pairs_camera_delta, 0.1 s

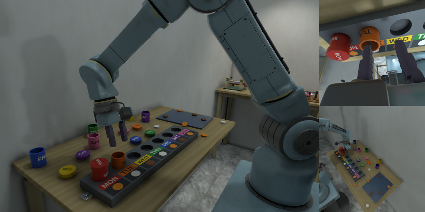R -127 100 555, 17 98 14, 57 -21 80, 34. Base. Camera 343, 3 -96 -28

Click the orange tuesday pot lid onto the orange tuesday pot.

position x=+3 y=-6 z=+34 rotation rx=+1.0 ry=-0.2 rz=+0.9 grip=+15 | base forward=+0 left=+0 turn_left=+0.0
